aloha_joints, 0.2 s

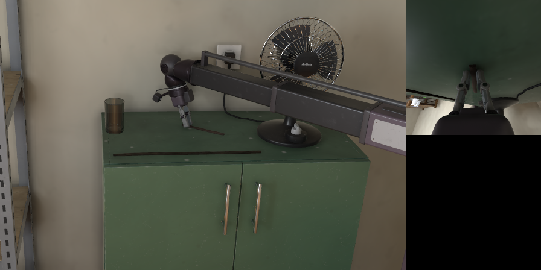R joints 92 254 276 -4 -110 168, 8 -943 14, -6 34 -94, -98 -17 0, 11. Torso joints 497. Camera 1494 124 760, -76 -51 -40, -58 81 6
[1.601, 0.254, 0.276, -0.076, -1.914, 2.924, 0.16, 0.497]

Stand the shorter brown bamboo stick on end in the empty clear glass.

[1.601, 0.254, 0.276, -0.078, -1.914, 2.924, 0.00, 0.509]
